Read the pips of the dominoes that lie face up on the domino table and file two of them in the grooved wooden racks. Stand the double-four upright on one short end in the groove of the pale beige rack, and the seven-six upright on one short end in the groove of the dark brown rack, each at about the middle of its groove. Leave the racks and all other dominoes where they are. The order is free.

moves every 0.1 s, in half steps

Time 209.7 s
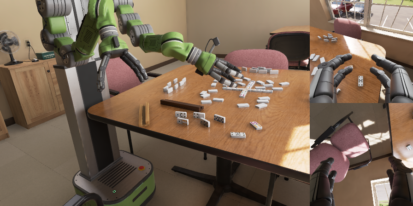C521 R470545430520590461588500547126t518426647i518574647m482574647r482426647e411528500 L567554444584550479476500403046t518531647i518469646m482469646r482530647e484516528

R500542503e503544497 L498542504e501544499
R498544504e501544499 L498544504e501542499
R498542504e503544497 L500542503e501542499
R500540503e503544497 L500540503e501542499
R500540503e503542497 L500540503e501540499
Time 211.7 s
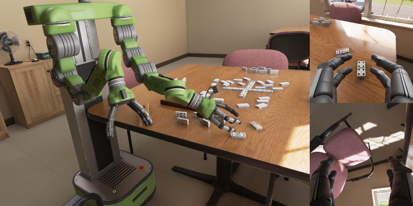C521 R470586430520590461588500547126t518426647i518574647m482574647r482426647e411571500 L567596444584550479476500403046t518531647i518469646m482469646r482530647e484561528

hold
hold
L500502503t500499500
L500520503t500495500i500505500m500505500r500495500
L501536501
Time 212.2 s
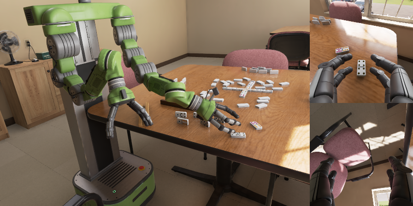C521 R470586430520590461588500547126t518426647i518574647m482574647r482426647e411572500 L567599444584550479476500403041t518528647i518472646m482472646r482528647e484561528

L501536501t500496500i500505500m500505500
L500528503t500493498i500509498m500509498r500491498
L500518503t500499500i500501500m500501500r500499500
L498510504
L498504504
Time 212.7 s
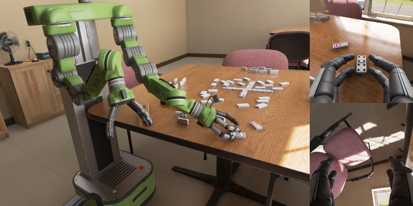C521 R470586430520590461588500547126t518426647i518574647m482574647r482426647e411572500 L567605444584550479476500403033t518525646i518476646m482476646r482524646e484561527

hold
hold
Lm500511500r500489500
Lm500518494r500482494
Lm500518493r500482493
Lm500518493r500482493
